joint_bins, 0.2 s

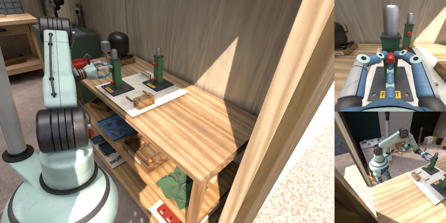R joints -57 52 92 -109 85 -92, 509 399 160, 97 -25 -1, -22 -84 -50, 14, tips 0 -14 146, 13 8 146, -14 8 146. Torso joints 273. Base. Camera -240 -460 630, 70 43 -57, 55 -84 5

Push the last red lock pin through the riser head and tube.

129 129 127 127 127 128 36 128 128 128 128 128 128 128 128 128 128 128 128 128
